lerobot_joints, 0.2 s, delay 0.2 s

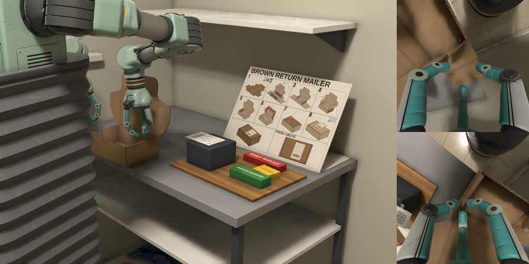R joints 78 13 -107 86 104 -92 27, 484 -54 99, 0 -13 -99, 21 97 -13, 18, tips 0 -16 147, 15 9 147, -15 9 147. L joints 37 28 -37 97 94 -132 75, 500 211 107, 5 -6 -100, -98 21 -7, 56, tips 0 36 147, 32 -18 147, -31 -18 147. Torso joints 457. Base. Camera -701 -956 592, 82 48 -31, 51 -86 1
{"right_j1.pos": 78.0, "right_j2.pos": 12.9, "right_j3.pos": -107.2, "right_j4.pos": 86.1, "right_j5.pos": 104.5, "right_j6.pos": -91.6, "right_j7.pos": 26.6, "right_grip.pos": 13, "right_thumb_x.pos": 0.0, "right_thumb_y.pos": -16.5, "right_thumb_z.pos": 146.9, "right_index_x.pos": 14.6, "right_index_y.pos": 8.7, "right_index_z.pos": 147.4, "right_middle_x.pos": -15.5, "right_middle_y.pos": 9.1, "right_middle_z.pos": 146.9, "left_j1.pos": 37.0, "left_j2.pos": 28.3, "left_j3.pos": -37.0, "left_j4.pos": 96.8, "left_j5.pos": 94.1, "left_j6.pos": -132.2, "left_j7.pos": 74.6, "left_grip.pos": 40, "left_thumb_x.pos": 0.0, "left_thumb_y.pos": 36.2, "left_thumb_z.pos": 146.7, "left_index_x.pos": 31.6, "left_index_y.pos": -18.0, "left_index_z.pos": 146.8, "left_middle_x.pos": -31.3, "left_middle_y.pos": -17.6, "left_middle_z.pos": 146.9, "t1.pos": 456.7, "forward.pos": 0.0, "left.pos": 0.0, "turn_left.pos": 0.0}

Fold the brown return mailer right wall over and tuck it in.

{"right_j1.pos": 77.8, "right_j2.pos": 10.7, "right_j3.pos": -108.9, "right_j4.pos": 84.5, "right_j5.pos": 104.9, "right_j6.pos": -93.3, "right_j7.pos": 28.1, "right_grip.pos": 0, "right_thumb_x.pos": 0.0, "right_thumb_y.pos": -6.9, "right_thumb_z.pos": 146.9, "right_index_x.pos": 5.2, "right_index_y.pos": 2.8, "right_index_z.pos": 147.3, "right_middle_x.pos": -7.6, "right_middle_y.pos": 4.5, "right_middle_z.pos": 147.0, "left_j1.pos": 37.0, "left_j2.pos": 28.3, "left_j3.pos": -37.0, "left_j4.pos": 96.8, "left_j5.pos": 94.1, "left_j6.pos": -132.2, "left_j7.pos": 74.6, "left_grip.pos": 40, "left_thumb_x.pos": 0.0, "left_thumb_y.pos": 36.6, "left_thumb_z.pos": 146.7, "left_index_x.pos": 31.6, "left_index_y.pos": -17.8, "left_index_z.pos": 146.8, "left_middle_x.pos": -31.6, "left_middle_y.pos": -17.8, "left_middle_z.pos": 147.0, "t1.pos": 456.7, "forward.pos": 0.0, "left.pos": 0.0, "turn_left.pos": 0.0}
